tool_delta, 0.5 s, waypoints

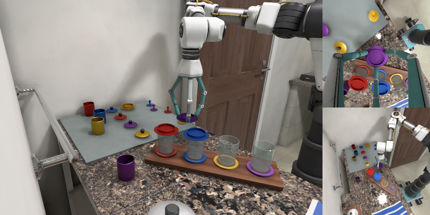R 97 296 706, 0 100 0, 84 0 -55, 62, tips 0 -36 199, 33 19 199, -33 19 199. Base. Camera 1310, 0 35 94, 100 -1 0

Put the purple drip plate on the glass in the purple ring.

R453709452499499520485t500508499i489493498m510494498
